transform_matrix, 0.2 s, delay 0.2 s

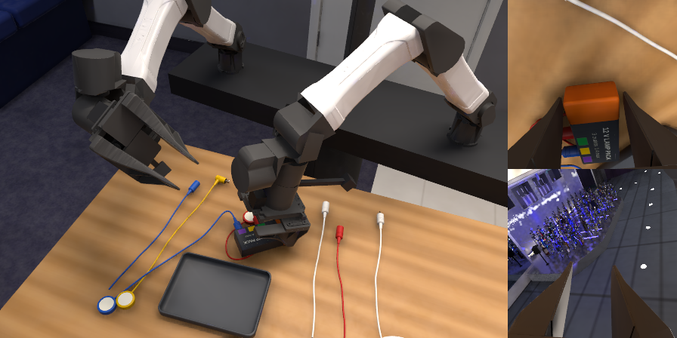R 616 -33 1081, 27 95 15, -87 17 46, 40. L 451 54 818, 17 -16 -97, 67 75 0, 62. Camera 939 257 1506, -62 -34 -71, -48 88 -1
right matrix: -0.411 -0.871 0.269 0.616 0.256 0.173 0.951 -0.033 -0.875 0.460 0.152 1.081; gripper: 0.040
left matrix: -0.725 0.667 0.172 0.451 0.647 0.745 -0.159 0.054 -0.234 -0.004 -0.972 0.818; gripper: 0.062

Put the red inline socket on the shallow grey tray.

right matrix: -0.410 -0.872 0.268 0.616 0.255 0.173 0.951 -0.033 -0.876 0.458 0.152 1.081
left matrix: -0.752 0.628 0.201 0.442 0.609 0.779 -0.152 0.061 -0.251 0.008 -0.968 0.849
